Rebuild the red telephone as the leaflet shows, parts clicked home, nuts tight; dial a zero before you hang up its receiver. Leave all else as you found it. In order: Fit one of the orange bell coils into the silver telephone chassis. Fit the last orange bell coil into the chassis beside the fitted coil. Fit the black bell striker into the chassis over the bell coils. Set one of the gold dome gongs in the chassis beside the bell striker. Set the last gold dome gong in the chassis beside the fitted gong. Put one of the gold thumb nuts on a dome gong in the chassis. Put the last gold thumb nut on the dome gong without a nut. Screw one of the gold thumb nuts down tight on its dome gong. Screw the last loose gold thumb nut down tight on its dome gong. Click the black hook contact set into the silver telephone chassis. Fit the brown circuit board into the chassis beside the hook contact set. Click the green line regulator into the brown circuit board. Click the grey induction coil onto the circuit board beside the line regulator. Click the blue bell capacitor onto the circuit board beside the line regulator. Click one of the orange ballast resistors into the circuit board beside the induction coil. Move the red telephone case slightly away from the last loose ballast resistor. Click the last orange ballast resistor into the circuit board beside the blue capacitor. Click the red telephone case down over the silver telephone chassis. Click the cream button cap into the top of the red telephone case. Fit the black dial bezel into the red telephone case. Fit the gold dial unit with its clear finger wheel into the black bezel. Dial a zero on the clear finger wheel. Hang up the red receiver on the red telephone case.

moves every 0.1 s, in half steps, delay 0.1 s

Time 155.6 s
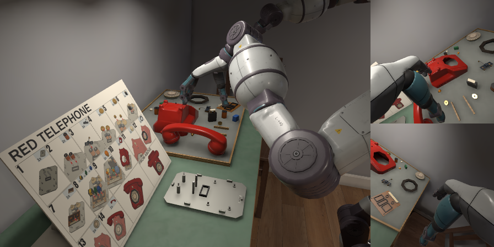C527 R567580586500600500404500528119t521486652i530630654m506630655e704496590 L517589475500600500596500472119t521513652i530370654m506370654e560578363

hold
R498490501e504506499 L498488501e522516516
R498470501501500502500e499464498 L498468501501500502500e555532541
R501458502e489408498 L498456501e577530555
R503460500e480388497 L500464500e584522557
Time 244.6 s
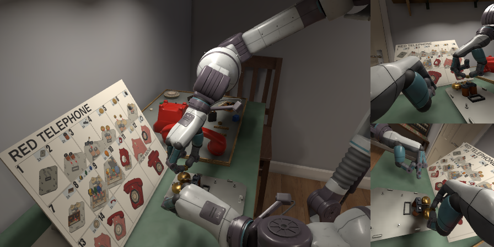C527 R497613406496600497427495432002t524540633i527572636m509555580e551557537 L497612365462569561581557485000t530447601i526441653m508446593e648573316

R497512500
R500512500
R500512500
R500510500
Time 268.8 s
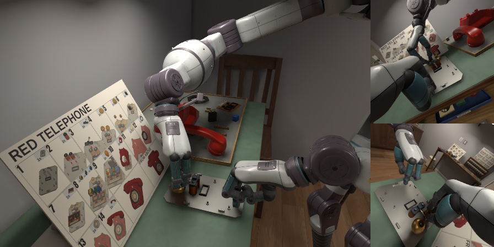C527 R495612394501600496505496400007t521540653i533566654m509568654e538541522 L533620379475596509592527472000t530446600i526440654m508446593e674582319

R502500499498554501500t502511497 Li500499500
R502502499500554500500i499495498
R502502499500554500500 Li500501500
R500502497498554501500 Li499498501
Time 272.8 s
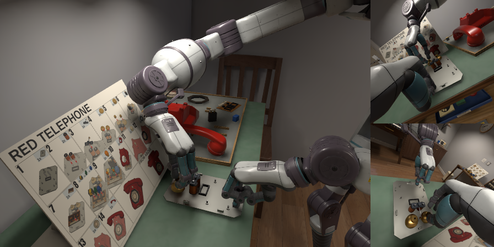C527 R495609393503600495552494415020t521538653i534577654m509578654e535541509 L533620379475596509592527472000t530446600i526440654m508446593e674582319

hold
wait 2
R497504500
R497506500
Rt500501500
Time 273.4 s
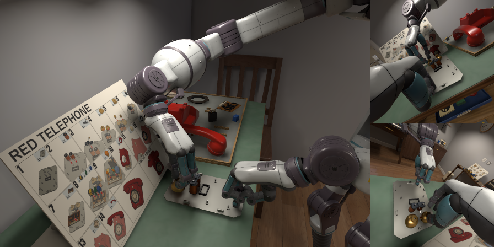C527 R495610393503600495552495415019t521538653i534577654m509578654e535541509 L533620379475596509592527472000t529446600i526440654m508446593e674582319

Rt500501501
hold
R498504501
R498512507503504500500
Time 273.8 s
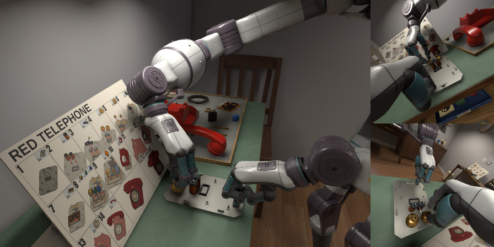C527 R495610393503600495552495415019t521539654i534578654m509578654e535541509 L533620379475596509592527472000t530446600i526440654m508446593e674582319

R497518512503508500500
R499516508500506500500
R497510502t500502499i500499500m500499500
R499504498500502500500i500496500m500496500
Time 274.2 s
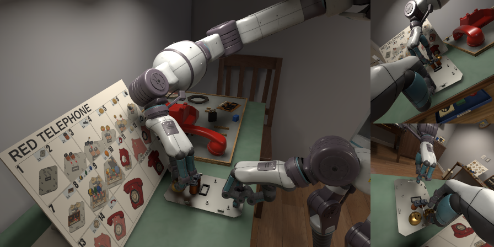C527 R495612395502600496549496413019t521539654i534577654m509578654e536542511 L533620379475596509592527472000t529446600i526440654m508446593e674582319

R499502498500504500500
R499502498500504500500i500496500m500496500
Rt500499500i500496500m500496500
R499502498500502500500i500496500m500496500
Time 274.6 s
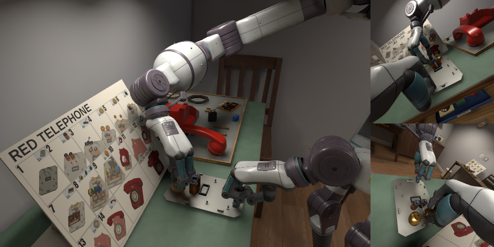C527 R494613395502600496546496412013t522540653i534573654m509574654e536542511 L533620379475596509592527472000t529446600i526440654m508446593e674582319

R499502498500508500500i500496500m500496500
R500502500500528500500i500495500m500496500 Li500498500
R500502500500544500500i500495500m500496500 Li499497500
R500502503500552500500t500501500i500501500m500495500e506492552
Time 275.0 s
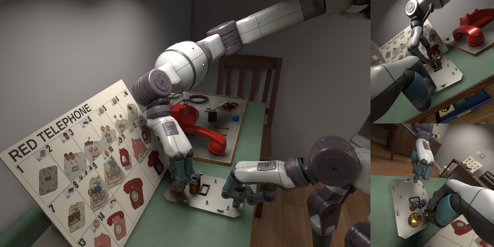C527 R494613395501600496534496406010t521538653i534568655m509569654e537542517 L533620379475596509592527472000t529446600i526440654m508446593e674582319

R500502500500554500500t501505499i499499499m500499499 Li499496501
R500504500500554500500t502510498i499498499m500498498
R502504499498554501500t502511497i499496498
R502504499498554501500t502511498i499495499m500497499 Li499496501
